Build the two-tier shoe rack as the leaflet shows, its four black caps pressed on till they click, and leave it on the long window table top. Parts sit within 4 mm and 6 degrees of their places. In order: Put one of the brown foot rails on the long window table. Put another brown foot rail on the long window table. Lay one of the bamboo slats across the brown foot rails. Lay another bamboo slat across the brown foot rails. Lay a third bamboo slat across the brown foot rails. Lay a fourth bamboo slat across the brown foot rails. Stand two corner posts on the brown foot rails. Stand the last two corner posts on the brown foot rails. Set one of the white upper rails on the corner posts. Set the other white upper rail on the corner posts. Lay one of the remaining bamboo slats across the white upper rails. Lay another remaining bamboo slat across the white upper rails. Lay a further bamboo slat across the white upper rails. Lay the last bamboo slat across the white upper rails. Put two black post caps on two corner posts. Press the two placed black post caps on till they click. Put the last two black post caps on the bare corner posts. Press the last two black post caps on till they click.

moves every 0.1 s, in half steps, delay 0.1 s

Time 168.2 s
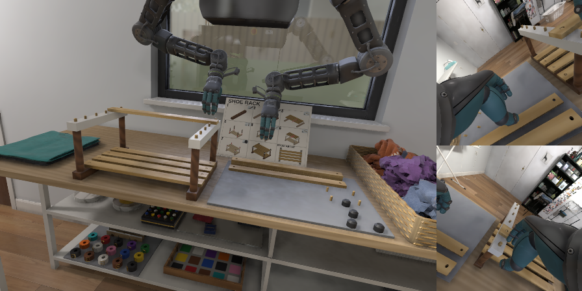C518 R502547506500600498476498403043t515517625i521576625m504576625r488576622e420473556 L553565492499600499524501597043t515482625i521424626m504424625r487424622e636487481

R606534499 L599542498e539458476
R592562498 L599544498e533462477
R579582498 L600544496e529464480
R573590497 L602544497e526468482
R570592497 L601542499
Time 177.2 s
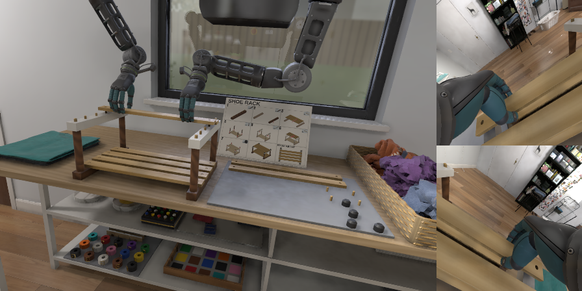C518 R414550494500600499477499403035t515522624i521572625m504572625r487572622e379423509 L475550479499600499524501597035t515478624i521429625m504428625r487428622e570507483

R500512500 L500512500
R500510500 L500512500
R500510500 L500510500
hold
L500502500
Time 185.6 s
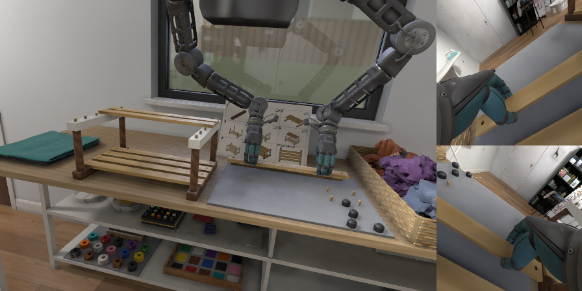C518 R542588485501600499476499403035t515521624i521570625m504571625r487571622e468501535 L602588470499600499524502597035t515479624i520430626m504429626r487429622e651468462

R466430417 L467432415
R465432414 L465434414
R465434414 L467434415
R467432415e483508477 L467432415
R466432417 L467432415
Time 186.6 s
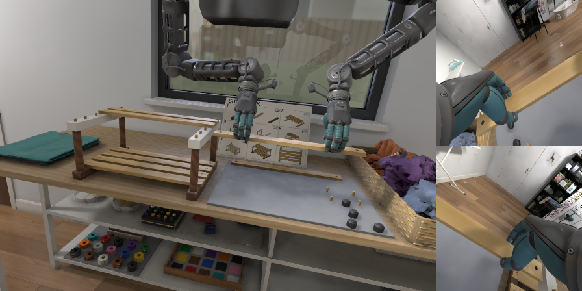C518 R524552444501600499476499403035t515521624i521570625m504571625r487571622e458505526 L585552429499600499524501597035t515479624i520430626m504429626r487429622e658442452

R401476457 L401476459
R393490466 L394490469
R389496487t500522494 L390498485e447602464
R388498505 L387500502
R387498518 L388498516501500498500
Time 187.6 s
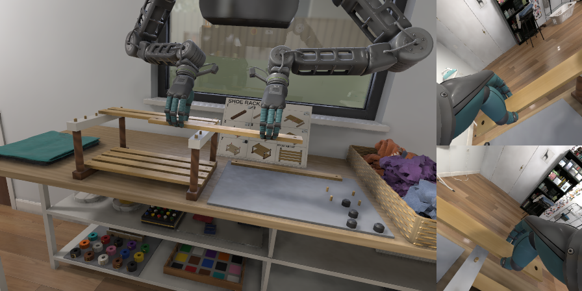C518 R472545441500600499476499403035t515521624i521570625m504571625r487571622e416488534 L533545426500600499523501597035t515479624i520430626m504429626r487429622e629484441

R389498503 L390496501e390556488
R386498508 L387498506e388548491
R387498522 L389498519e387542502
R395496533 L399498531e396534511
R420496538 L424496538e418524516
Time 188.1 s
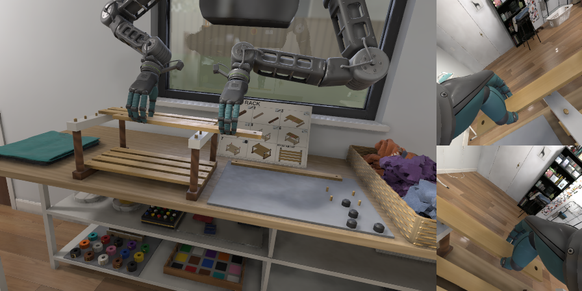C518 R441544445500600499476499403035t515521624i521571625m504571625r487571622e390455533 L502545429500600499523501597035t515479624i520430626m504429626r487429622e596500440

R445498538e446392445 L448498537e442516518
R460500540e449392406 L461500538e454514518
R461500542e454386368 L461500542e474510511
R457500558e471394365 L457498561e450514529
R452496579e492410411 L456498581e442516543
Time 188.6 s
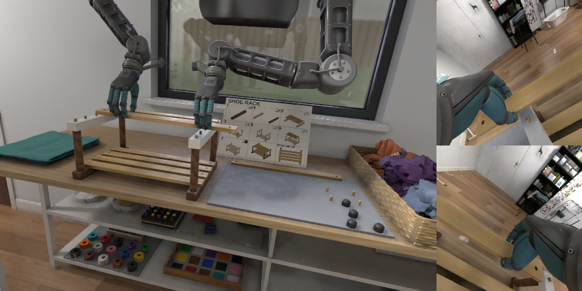C518 R428544454500600499476499403035t515521624i521571625m504571625r487571622e380433515 L489544438499600499523501597035t514479624i520430626m504429626r487429622e585503443

R453496602e500436454 L457500602500500500500e443516553
R462496607e502458483 L466498603e448510553
R458500589e503470495 L462500586e448506549
R446502564 L450502562e448504553
R451512530 L454512530e464504553
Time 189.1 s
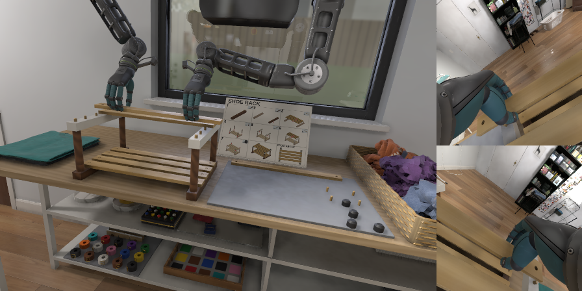C518 R418544477500600498476498403035t515521624i521571625m504571625r487571622e379417502 L478544461499600499523501597035t515479624i520430626m504429626r487429622e570506456

R466522511t500522495m500494498r501495499 L470522509e484504546
R484520500 L488520498e499502527
hold
hold
L505502496
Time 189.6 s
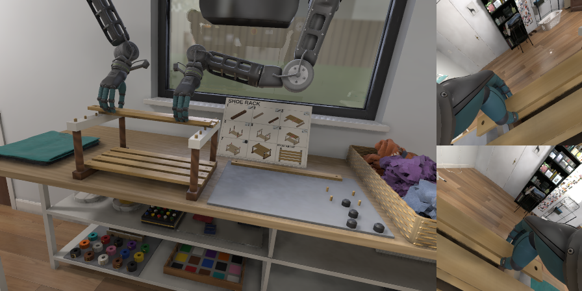C518 R410547481500600499476499403035t515521624i521570625m504571625r488571622e379417502 L471547466499600499524501597035t515479624i520430626m504429626r487429622e565507465

R501500498
R501502498 L505504496t500478495m500507498
R502506496 L506508494e509504512
R503508495 L507510492e513504518
R503508495 L507510495e513504518
R502508496 L506510494e510502510
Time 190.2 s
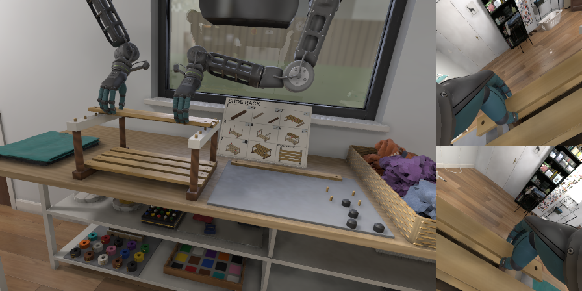C518 R411548480500600499476499403035t515521624i521570625m504571625r488571622e379419504 L471548465499600499523501597035t515479625i520430626m504429626r487429622e566507468

R501510498 L505510496
R501510498 L502510496t503479494i500512497m501507498r500502500
R501510498 L501514498t503484495r500502500
R500498500 L500498500
R502492501 Lr500502500
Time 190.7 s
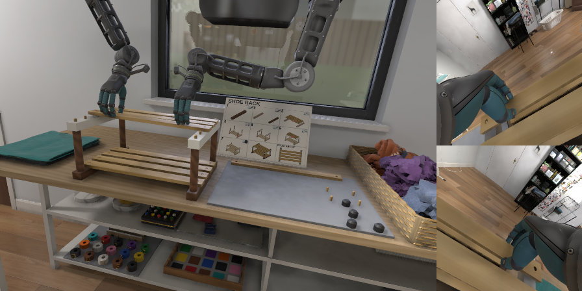C518 R411551480500600499476499403035t514521624i521570625m504571625r488570622e379421506 L472549465499600499523501597020t514470623i520433625m505437623r488433621e567507469

L499498497r500502500
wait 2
Lr500502500
hold
R501500498
R499500497 Lt502492498i500506498m499496501r500497500
Lt501504501i500498500m499490502r500490501
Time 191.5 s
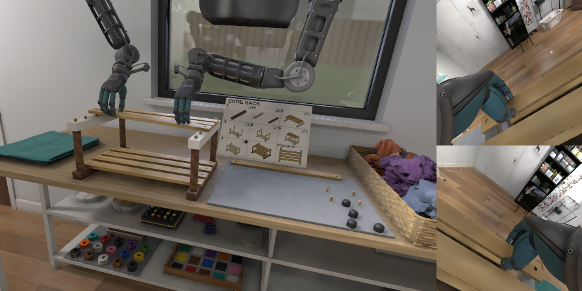C518 R411550480500600499476499403035t514521624i521570625m504571625r488570622e379420505 L472549465500600499523501597020t514470623i521432626m505438623r488437621e567507469

R499502497 Lt501512501i500493500m500488502r500487501
R499506497 Lt501513501i500491500m500491501
R500506500 Lt500512500i500494500m500495500
R500506500 Lt500504500
R500508500
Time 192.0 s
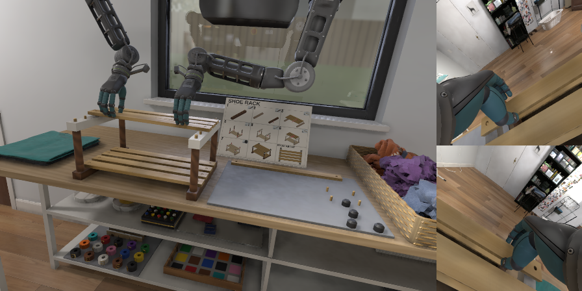C518 R411551479500600499476499403035t514521624i521570625m504571625r488570622e379421506 L472549464500600499523501597043t515482624i521424625m504425625r488424622e567507469

R500508500 Lt500498500
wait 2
Rt502522495i500489498r500497499
Rt501510498i500495499m500497499r500498499
Rt500499500i500501500m500501500r500501500
Rt500498500i500502500m500502500r500502500
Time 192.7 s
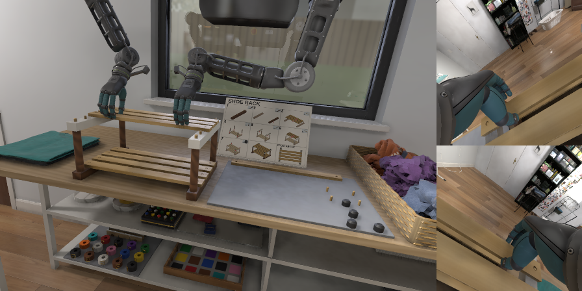C518 R411552480500600498476498403035t514520624i521570625m504571625r488570621e379422507 L472549464500600499523501597043t515482624i521424625m504424625r488424622e567507469

Rt500497500i500504500m500504500r500504500
hold
Rt500498500
Rt500499500r500503500
Rt501500500i500501500
R509490500t501501500 L506492501
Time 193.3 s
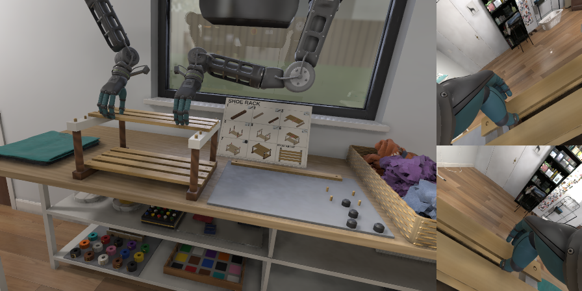C518 R411552480500600499476499403043t514516624i521575625m503575625r488575621e379422507 L472549464500600499523501597043t515482624i521424625m504424625r488424622e567507469

R521472503 L515478501
R540468485 L536476506
R555480455 L558488511
R559494425 L579500514
R556498407 L587504516e580502492
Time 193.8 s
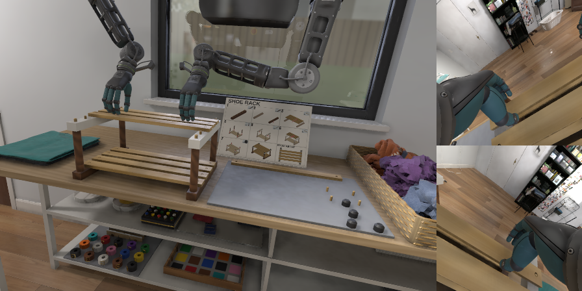C518 R418547476500600499476499403043t514517624i521576625m503575625r488576621e379421506 L478545466499600499523501597043t515482624i521424625m504424625r488424622e573508468

R555498400 L587504516e581498490
R562500404 L587504516e580494492
R573500417 L589510517e583490495
R586500431 L587516516e581486494
R600500448 L584524517e578482495
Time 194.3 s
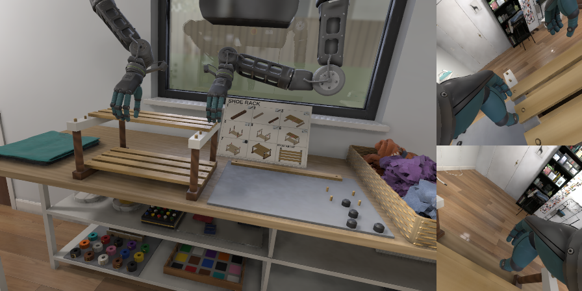C518 R433547453500600499475499403043t515517624i521576625m503575625r488576621e383443523 L501547470499600499523501597043t515482624i521424625m504424625r488424622e594507467

R609502464 L583532516
R613500485 L581536515
R614500501 L581536515
R612500516 L581534515
R611502527e581568515 L581536515e563466489
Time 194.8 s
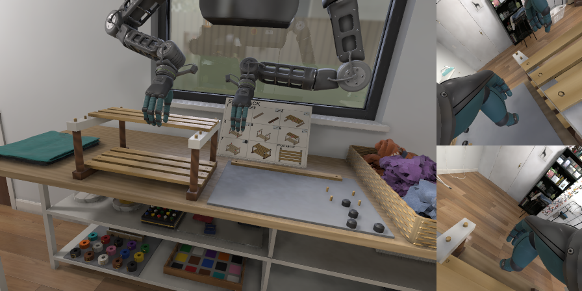C518 R461547445500600499476499403043t515517624i521576625m503575625r488576621e403476533 L522554474499600499523501597043t515482624i521424625m504424625r488424622e614501466

R609502535 L581536515e558466486
R606500540 L579536514
R604502548 L583536516
R601502553 L581534515
R598504558 L581534515
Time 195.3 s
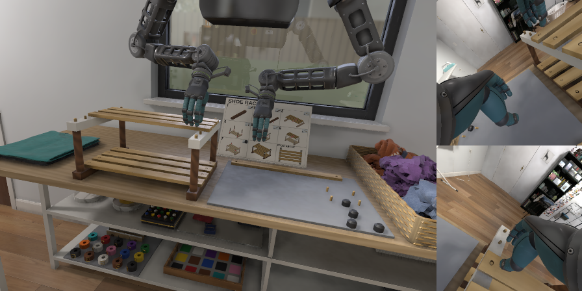C518 R488547454500600499476499403043t515517624i521576625m503575625r488576621e424490538 L543563478499600499523501597043t515482624i521424625m504424625r488424622e629493465

R596506562501500498500e564512524 L580536517e538464493
R588520564e556508519 L581536515e534466492
R578538566 L580536512e531468494
R572554569 L581534515e530470499
R566562571 L583534516e525472500
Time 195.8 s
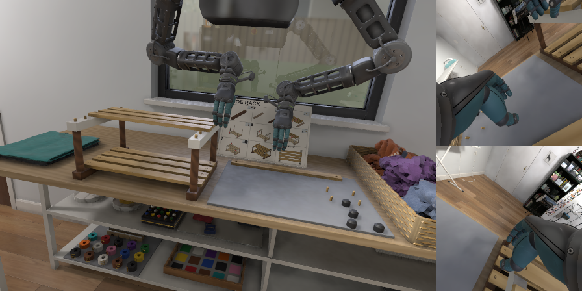C518 R511551470500600499476499403043t515517624i521576625m503575625r488576621e440493544 L563572482499600499524501597043t515482624i521424625m504424625r488424622e639484464

R562566570 L582536513e522476501
R560566570 L581536515e518478501
R560566570 L580534517e515482501
R562564570 L581534515
R560566570 L581536515
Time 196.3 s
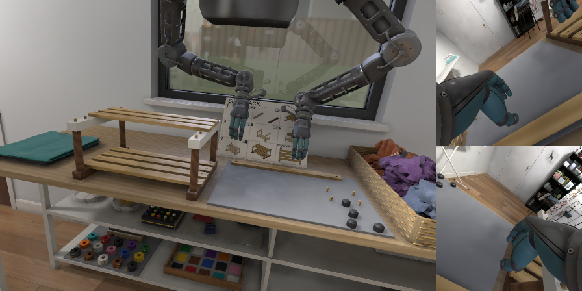C518 R528567488500600499476499403043t515517624i521576625m503575625r488576621e452494547 L584581486499600499524501597043t515482624i521424625m504424625r488424622e644478464

R562568566 L581534515
R560572553 L575532514
R560574540 L567528512
R548566524 L552524508
R534550512 L538516505
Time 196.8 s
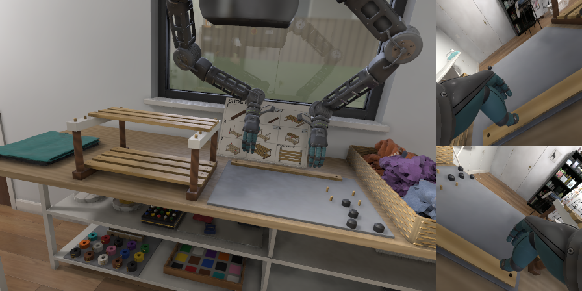C518 R543585503500600499476499403043t515517624i521576625m503575625r488576621e469496544 L604590490499600499524501597043t515482624i521424625m504424625r488424622e646476466

R518530505 L520510504
L508504502
hold
hold
R500504500t500499500i500501500m501502500r500501500 L500504500t500502500i500498500m500499500r500498500
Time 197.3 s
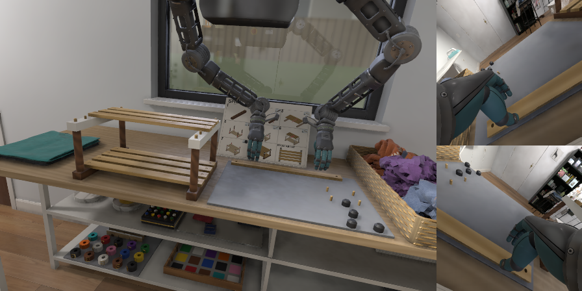C518 R548592505500600499476499403043t515517624i521576625m503575625r488576621e476497540 L609592491499600499524501597043t515482624i521424625m504424625r488424622e646476467

R502522501500498500500i500502500r500502500 L500520500m500498500
R502540501m500502500e516514467 L500538500e477530505
R501546498e518518455 L500546500
R499540497e517516457 L498540499
R500524500 L500524500
